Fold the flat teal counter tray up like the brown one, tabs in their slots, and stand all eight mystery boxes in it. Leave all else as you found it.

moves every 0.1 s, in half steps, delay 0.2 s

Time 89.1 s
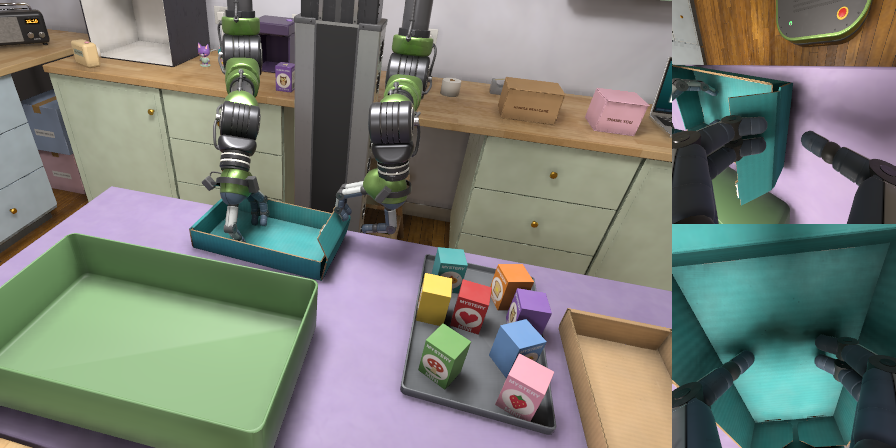C535 R460642445519598496530498596064t500459641i512540641m488540642e441575548 L513630440452587512583549473033t500526629i512476630m488475630e546575521

L465526510487500489500
Ri500489502 L478524505488498486500i500498502
Rt500499500 L486524503490498485500i500496503
L491520500490498482500i500494503
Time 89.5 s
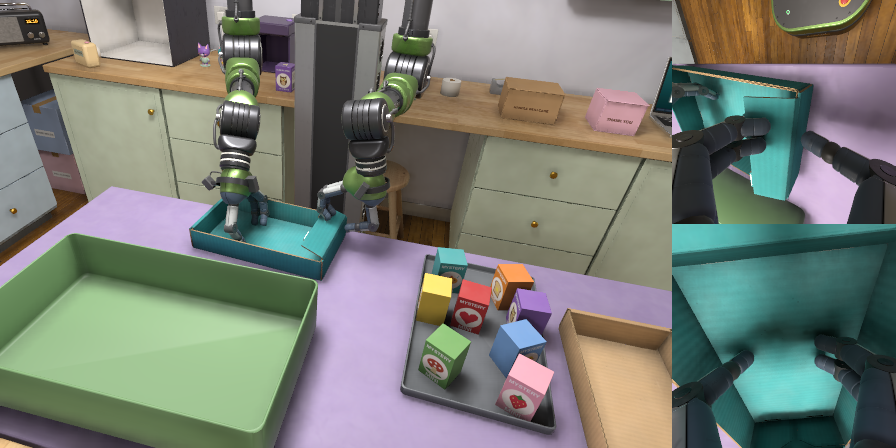C535 R460642445519598496530498596064t500459641i512540642m488540642e441575548 L506633442457590505585542469031t500526629i512479628m488475630e546575525

L497518499492498481500i500494504
Ri500490502 L499516498492498481500i500494504
L501514497492496481500
L499514498490496478500
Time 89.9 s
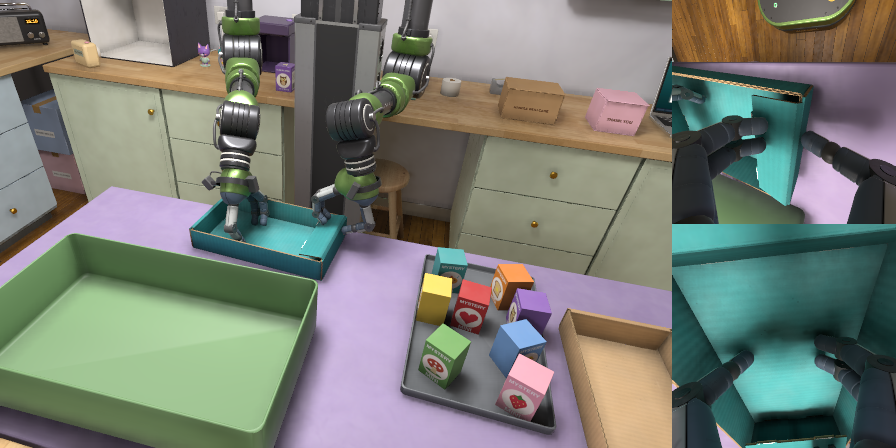C535 R460642445519598496530498596064t500459641i512540642m488540642e441575548 L505635442466594500589533468033t500526629i512475630m488475630e545575525

L499514498488496474500i500498502
Ri500491501 L499514498487496468500i500499502
Rt500498500 L499514498487494464500
L499512498485494460500i500501501
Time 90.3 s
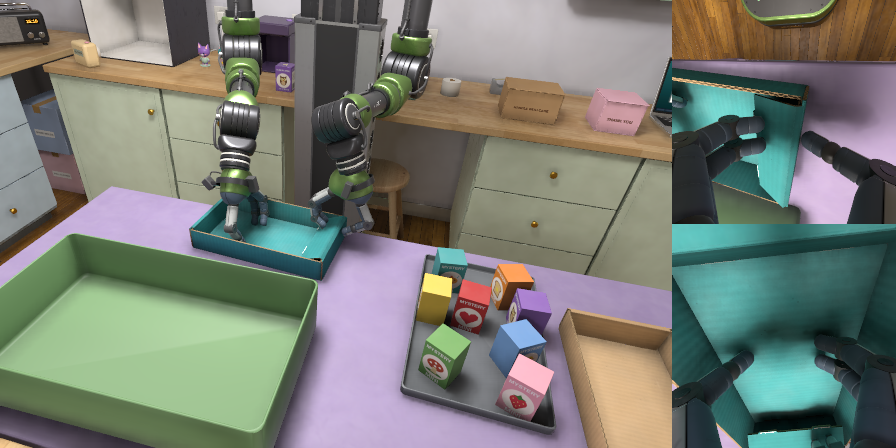C535 R460642445519598496530498596064t500459641i512540642m488540642e441575548 L505637442476597495593521469034t500526629i512473632m488475630e545575525

L499512498483494461500
L499510498484496463500i500502500
L499510498485496469500i500502499
L501506497490496478500i500503499
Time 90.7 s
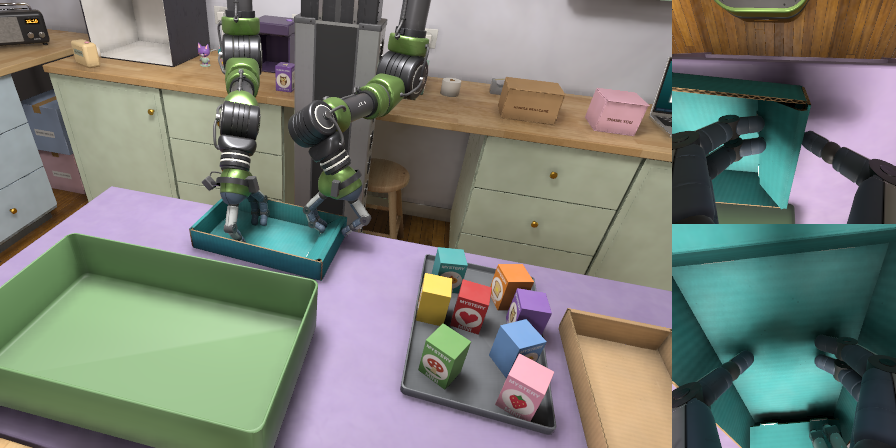C535 R460642445519598496530498595064t500459641i512540641m488540642e441575548 L505639442499599485596497471034t500526629i512473632m488475630e542575522

Ri500492502 L501506497
hold
Li500502500
hold
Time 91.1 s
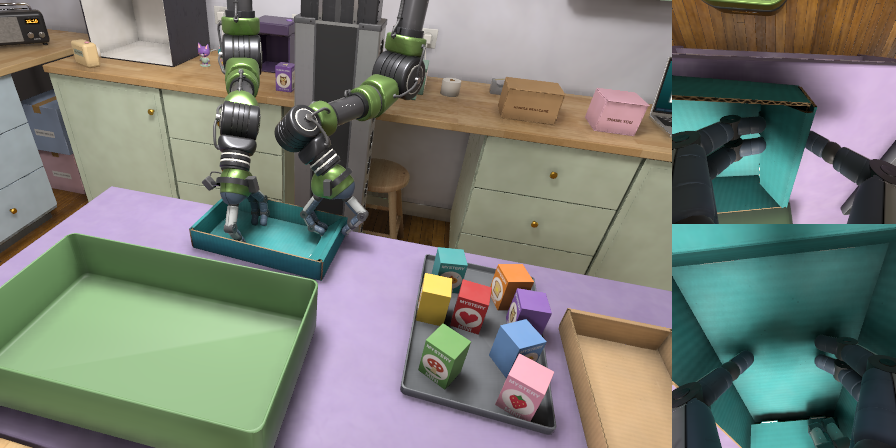C535 R460642445519598496530498595064t500459641i512540641m488540642e441575548 L505639442508598481595487473034t500526629i512475631m488475630e540575521

Lt500499500i500502500
Ri500492503
Ri500493503 L501508497489500501500
L501516497479500503500
L501520497472500504500
L503522496472498504500t500498500i500501500
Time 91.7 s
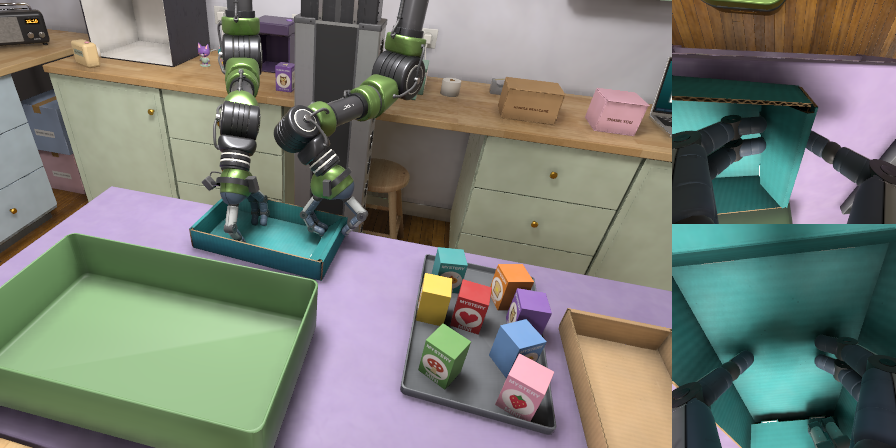C535 R460642445519598496530498595064t500459641i512540641m488540642e441575548 L505639442508597478595486473033t500526629i512476631m488475630e541575522

L501516497480498502500
hold
Rt500498501 L501506497496500500500
Ri500493503 L501506497i500499501
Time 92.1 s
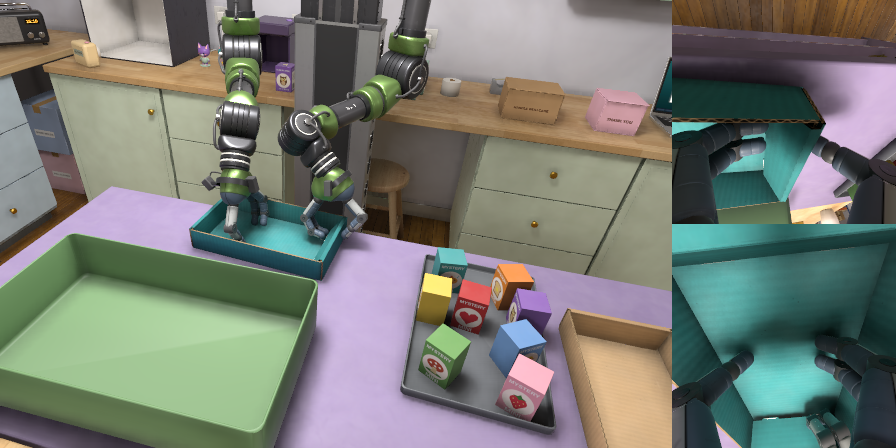C535 R460642445519598496530498596064t500459641i512540642m488540642e441575548 L505642442507594466596484476032t500525630i512477630m488475630e543575525

Rt500497501
L501504497
Lt500499500
Rt500497500
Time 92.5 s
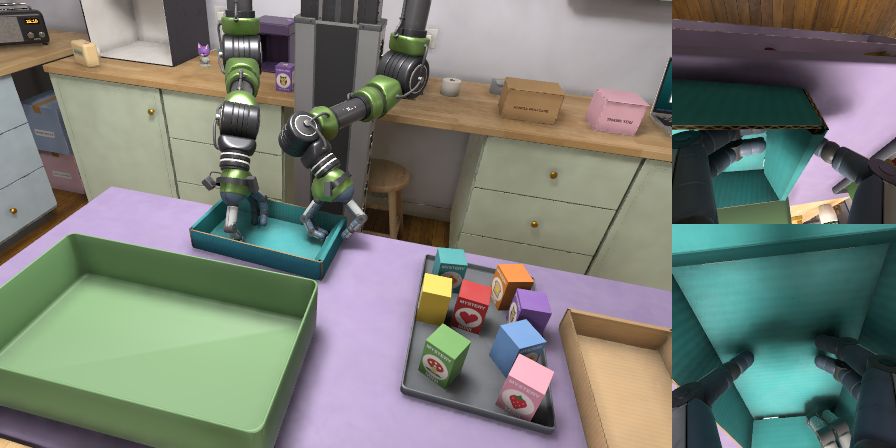C535 R460642445519598496530498595064t500459641i512540642m488540642e441575548 L505642442507593464596484476033t500525630i512475631m488475630e543575525

L499506498498500501500
Ri500494503 L499510498494500501500
hold
Lt500499499
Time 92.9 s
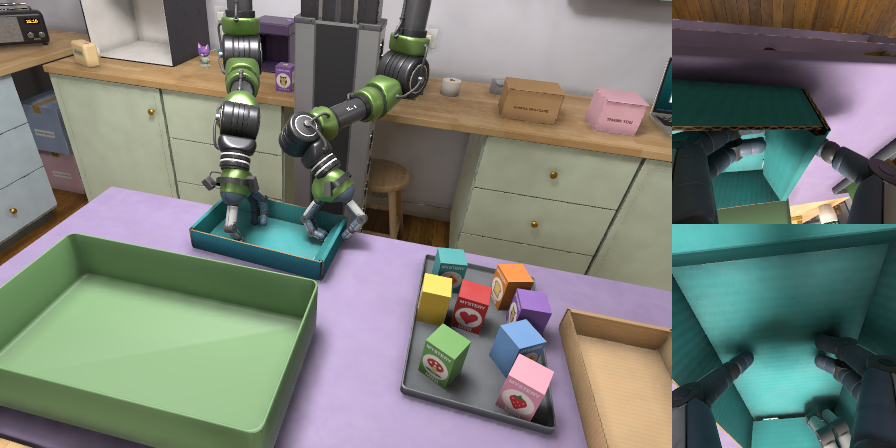C535 R460642445519598496530498595065t500458641i512540642m488540642e441575548 L505642441507593464596484476033t500526630i512475631m488475630e543575525

hold
hold
L504504498m500504500
L508504498m500505500
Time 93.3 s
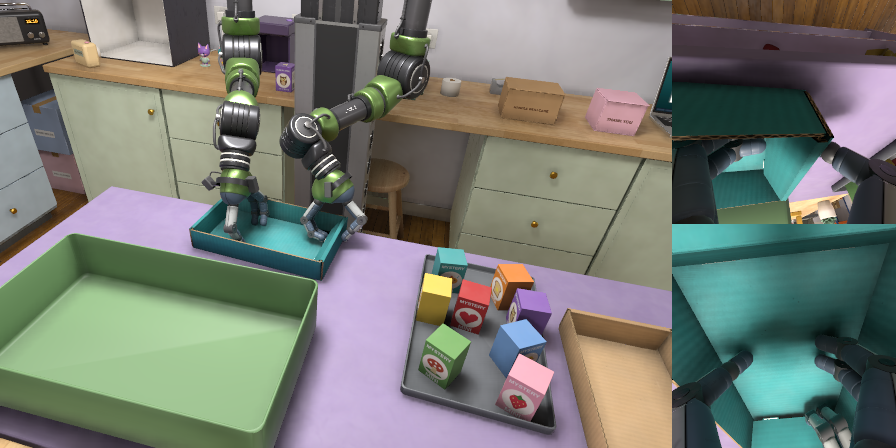C535 R460642445519598496530498596065t500458641i512540642m488540642e441575548 L505643441506592462596484477033t500526629i512476631m488475630e544575526

Ri500494502 L511504499503500501500t500500501
L511504499505502504500t500500501m500500501
Rt500499500 L511502496507504508500t500497499i500503499m500502499
L513502495509506516500t500496498i500504499m500503499
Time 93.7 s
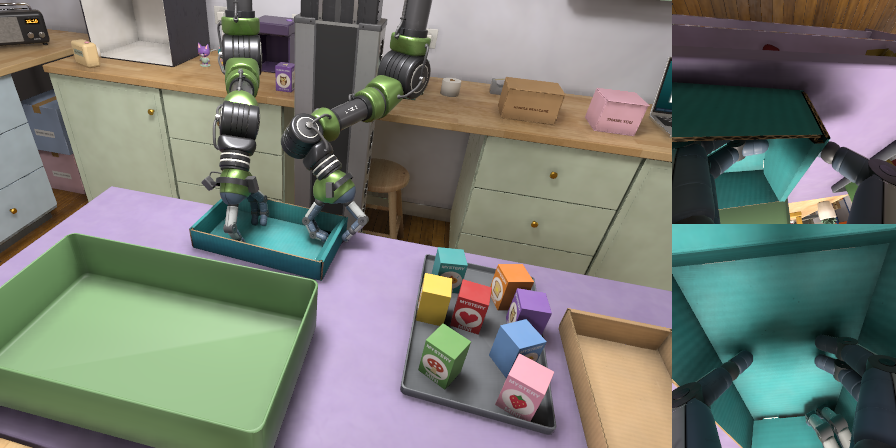C535 R460642445520598496530498595065t500458641i512541642m488540642e441575548 L506643441505593463596485476032t500525630i512475631m488478631e544575526

L511502496511508524500t500496498m500504498
L511500496512512530500
L510500497514512534500t500498499i500505498m500505498
L506498499512512534500t500497499i500506498m500505498
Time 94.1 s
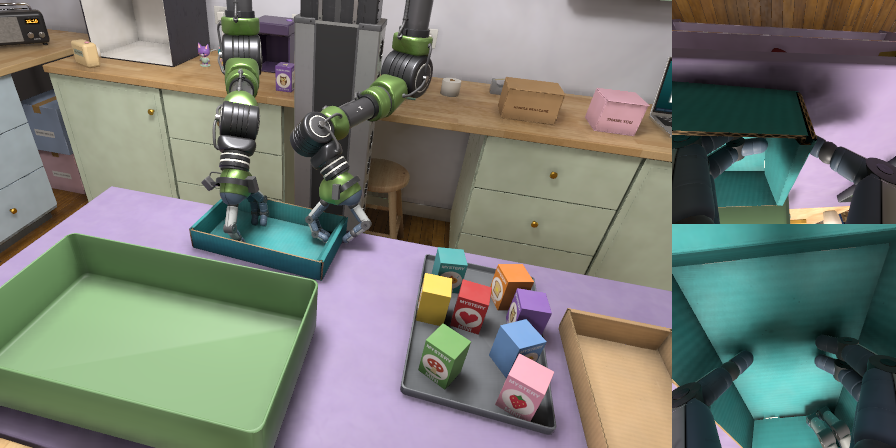C535 R460642445520598496530498595065t500458641i512541641m488540642e441575548 L507644441494594468596497472028t500522628i512475631m488478631e547575529

L504496498507510526500t500497499i500506498m500505499
Ri500494503 L502498499503506514500t500496499i500506498
L501498497498500496500t500496499i500506498m500505499
Rt500499501 L501498497496494484500t500496499i500507498m500506498
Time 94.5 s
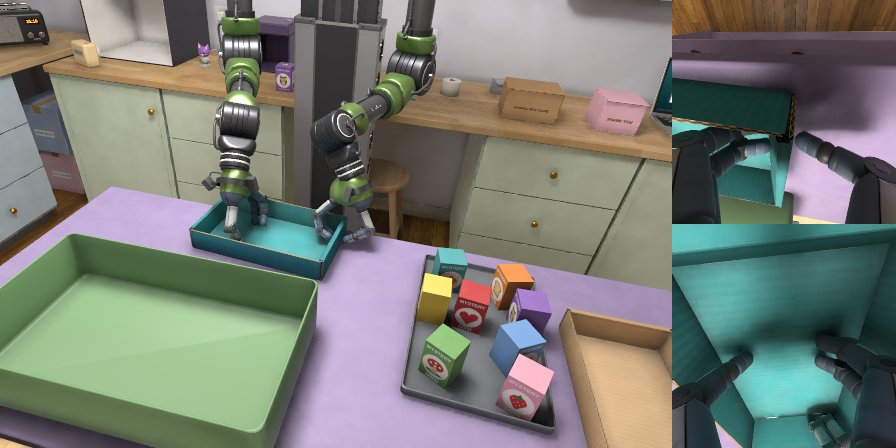C535 R460642445519598496530498595065t500458641i512541641m488540642e441575548 L507643441478594473593513466022t500518627i512478631m488481630e550575533

L501498497492492477500t500496499i500507498m500506498
L503500496492492477500t500496498i500508497m500507497
L503500496495494482500t500496498i500508497m500507497
L504502495497496490500t500495497i500509497m500508497
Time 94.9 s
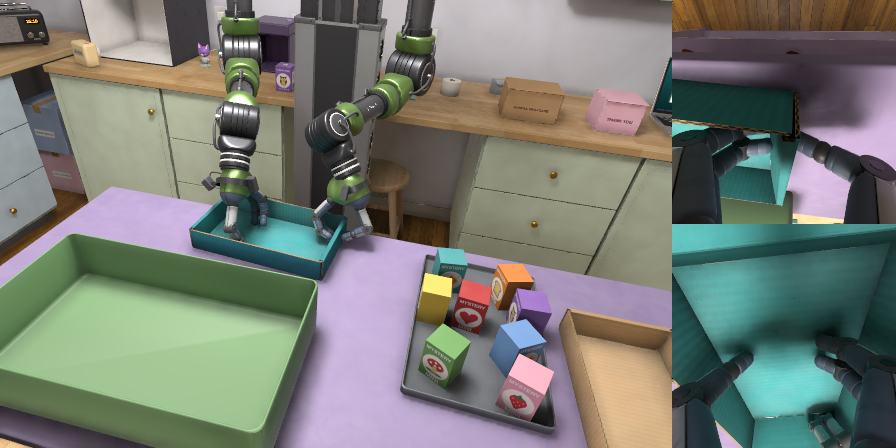C535 R459642445520598496530498595065t500458641i512541642m488540642e441575548 L507643441487595470595503469017t500516627i512480630m488482630e549575531

L504502495t500494497
Rt500499500
Lt500493496i500509497m500508497
Ri500493503 Lm500509497
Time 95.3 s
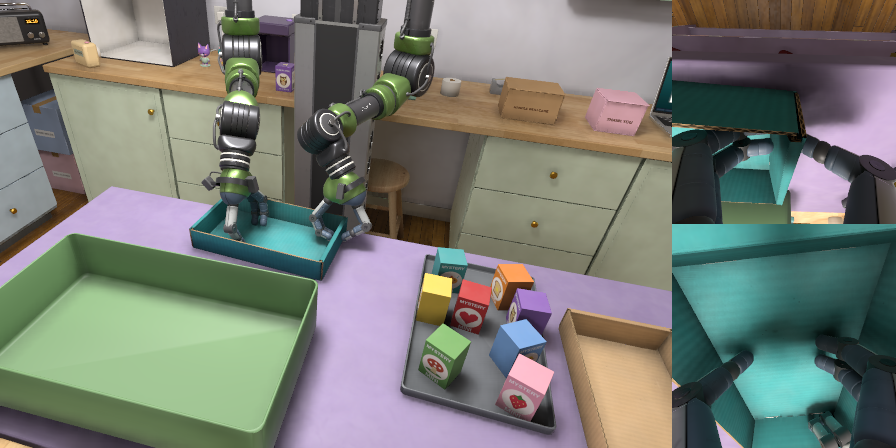C535 R460642445519598495530498595065t500458641i512541642m488540642e441575548 L507643441491595469596499471017t500516627i512481630m488483630e548575530

Lt500492496i500510497
Lt500492495m500509496
Lt500491495i500510496m500509496
Lm500509496
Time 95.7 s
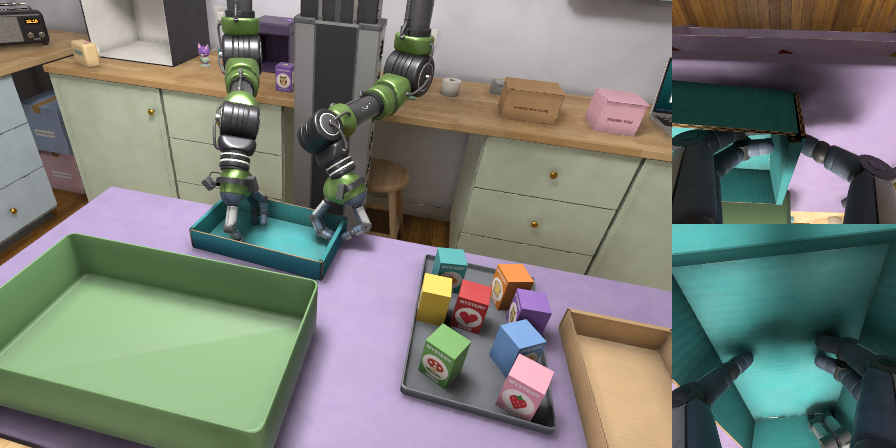C535 R460642445520598496530498595065t500458641i512541642m488540642e441575548 L507643441491595469596499471015t500515627i512482630m488484630e548575530

Lt500491494i500510496m500510496
Lt500490494i500511496m500511496
Lt500489493
Lt500489493i500511496m500511496
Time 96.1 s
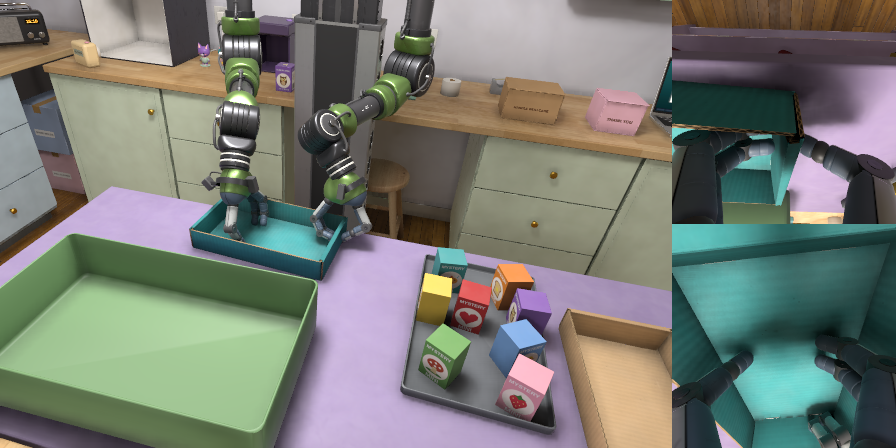C535 R460642445519598496530498595065t500458641i512541642m488540642e441575548 L507643441491595469596499471012t500514626i512484630m488485629e548575530

Lt500488493i500510496m500511496
hold
Li500508497m500510496
Lt500489493i500507497m500510496
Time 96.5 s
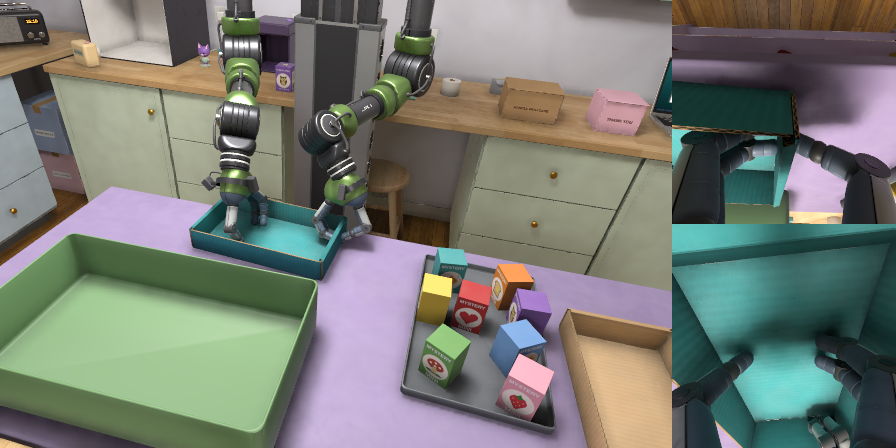C535 R460642445519598496530498595065t500458641i512541642m488540642e441575548 L508643441492595469596499471004t500511625i512489629m488489629e548575530

Lt500488492i500508496m500511495
L499498498503502505500t500486491i500509495m500512494
L499496498507506517500i500510495m500513493
L499496498509508525500t500486490
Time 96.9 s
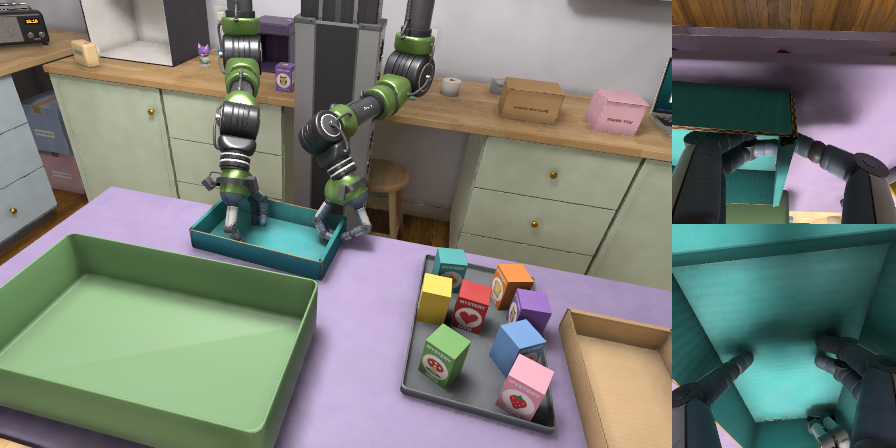C535 R460642445519598496530498595065t500458641i512541642m488540642e441575548 L508643441491595469595499470004t500510626i512489629m488489629e548575530

L499494498509510529500t500485490i500511495m500514493
Ri500493502 L499494498507508526500
Rt500499500 Lt500484489i500512493m500515491
Rt500500499 Li500514492m500516490
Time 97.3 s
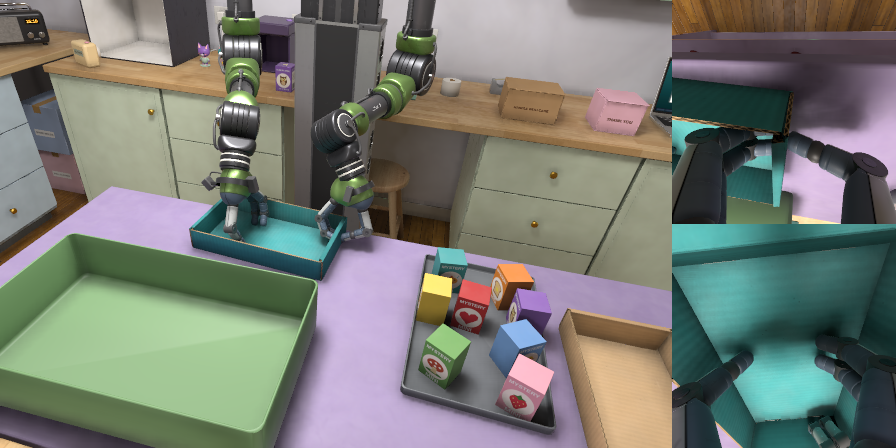C535 R459642445519598496530498595065t500458641i512541642m488540642e441575548 L508643441476594474593514466003t500509625i512489630m488489630e550575533

Rt500500499
Rt500500501
Rt500500501 L498496501500500500500
hold
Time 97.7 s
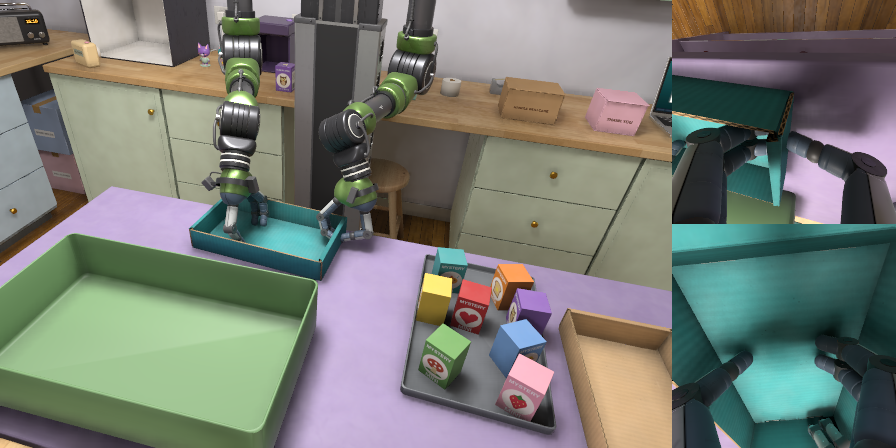C535 R460642445519598496530498595065t500458640i512541641m488540642e441575548 L507643441472593475592518465002t500509626i512490630m488490631e550575534

Ri500493503
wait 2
R501496502497502499500 L500496500497498490500t500487492i500511493m500514491
R506472499498508496500 L500498500495494482500t500490495i500508495m500511493
R522460486503530494500 L498500501492492477500t500493497i500506496m500510494
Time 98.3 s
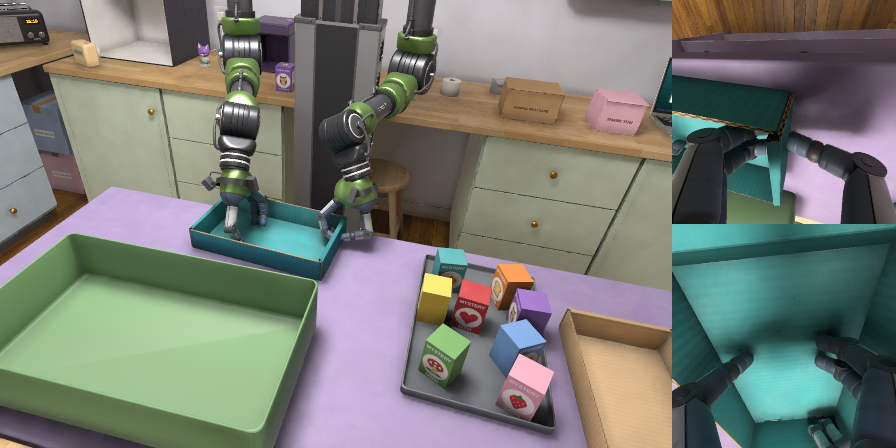C535 R459642445519598496530498595065t500458641i512540642m488540642e441575548 L508643441473593475592517465002t500509626i512490630m488490631e550575534

R538456474510552490500i500499500 L499502503494492476500t500496499i500504498m500507496
R552460465517570486500i500504498 L502502504495494482500t500497500i500503499m500505497
R560468460521578484500i500505498 Lt500497499i500502498
R563472457523582483500 L501502502498498496500t500497499i500502499
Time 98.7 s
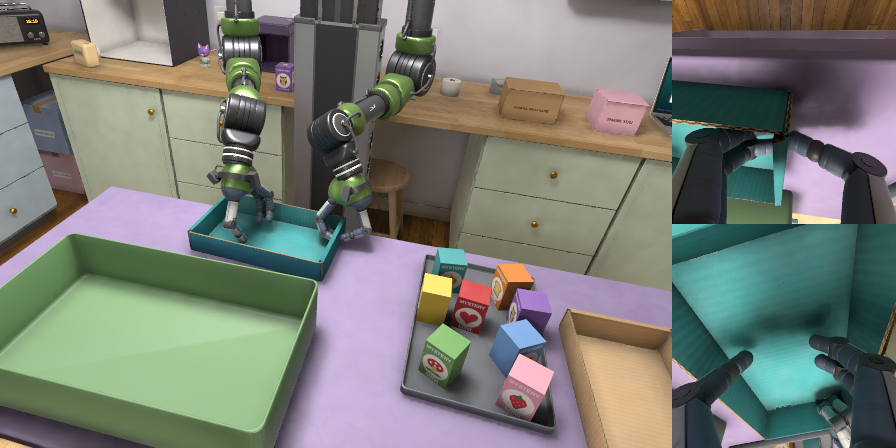C535 R464636442523597496550491586063t500458641i512536644m488540642e442575543 L507643441485595471595505469004t500511627i512489631m488489631e549575532

R563476457524584485500i500503499 Lm500505497
R563478457524584485500
R561480458525584484500 L501500502
R560486456524584482500 Lt500496498
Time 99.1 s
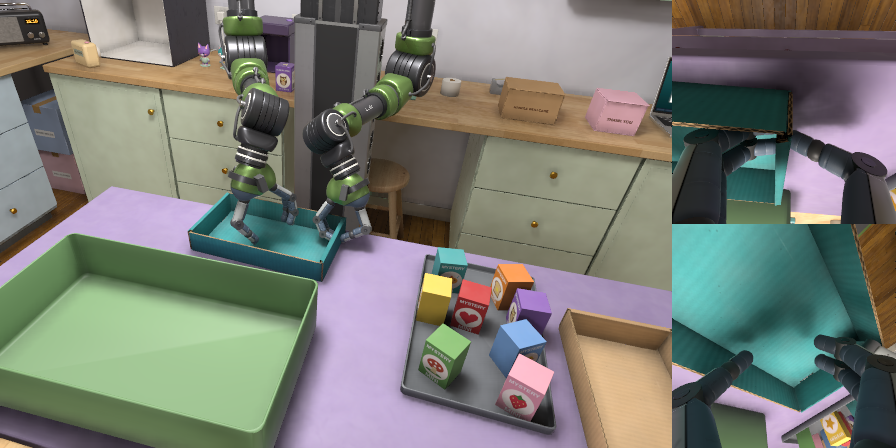C535 R475632435531595496581476553065t500458641i512540642m488540642e447572529 L508643441487595470595503469005t500511628i512488631m488489631e549575531

R561492458524584482500 Li500503498m500506497
R560496460523580483500 Lt500498499i500502499m500504498
R555498463522576486500
R543506470518562488500
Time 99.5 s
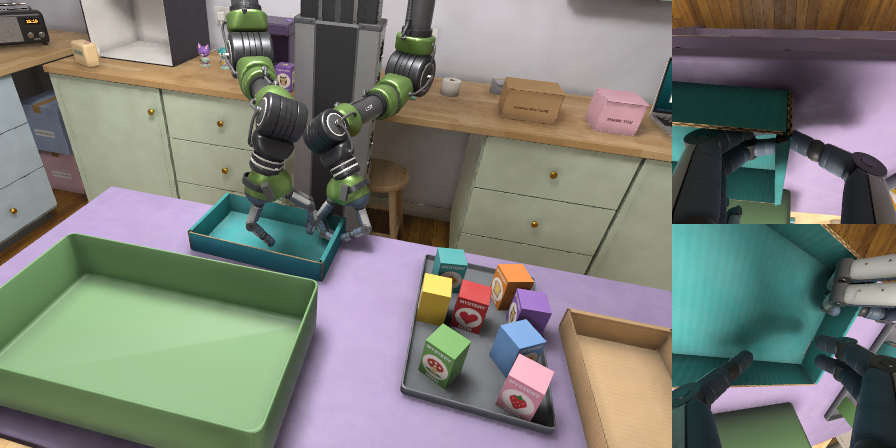C535 R485631428538592493592463508065t500458641i512541642m488540642e453566515 L508643441487595470595503469005t500511628i512488631m488489631e549575531

R531512478513544491500
R519512489509526495500
hold
R503502501 Lt500496498m500505497
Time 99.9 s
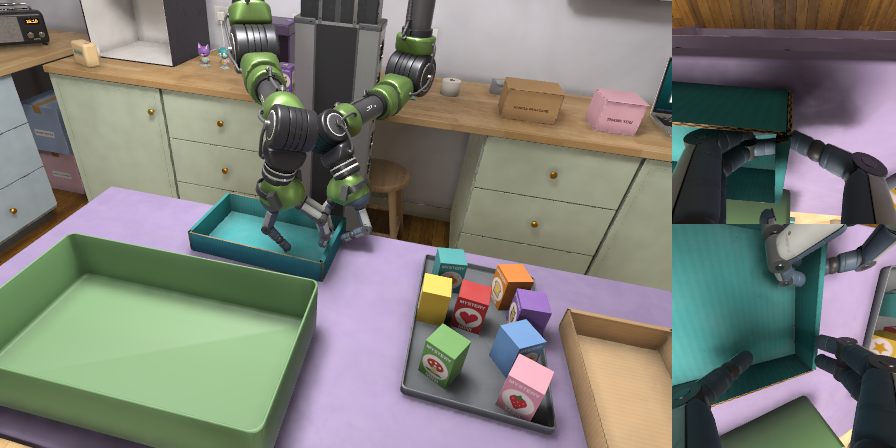C535 R491632423540591490588458478065t500458641i512541642m488540642e456560506 L508643441487595470595503469005t500511628i512488631m488489631e549575531

Lt500497499m500504498
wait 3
Lt500496498m500505497
R500498500
Li500503499m500506497
Lt500497499i500501500m500504498
hold
Li500502499
